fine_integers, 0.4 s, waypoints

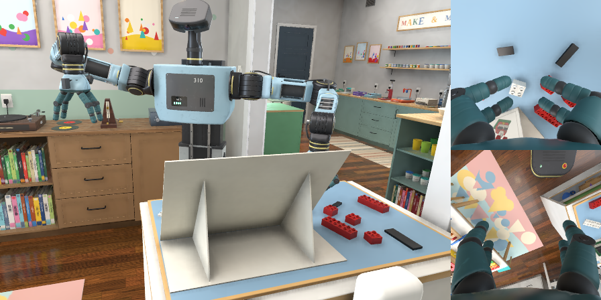R 426 -279 274, 0 0 -100, 0 100 0, 112, tips 19 -66 131, 19 66 131, -19 66 131, -19 -66 131. L 355 480 69, 1 -1 -100, 5 100 -1, 38, tips 19 27 112, 19 -27 112, -19 -27 111, -19 27 111. Base. Camera 1323 350 460, -95 -16 -27, -17 98 3
42577,-27928,27361,0,-31397,-5,11170,1859,-6585,13115,1857,6570,13121,-1857,6570,13121,-1857,-6570,13121,35484,47990,6854,826,31316,-136,3769,1857,2692,11172,1857,-2697,11163,-1857,-2714,11150,-1857,2683,11142,0,0,0

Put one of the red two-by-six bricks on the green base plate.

42583,-27929,27349,-2,-31407,4,11170,1859,-6583,13117,1857,6567,13123,-1857,6567,13123,-1857,-6567,13123,32105,60533,6777,-7442,30462,8,3840,1858,2675,11166,1857,-2730,11207,-1857,-2662,11153,-1857,2679,11140,-3,-35,-9
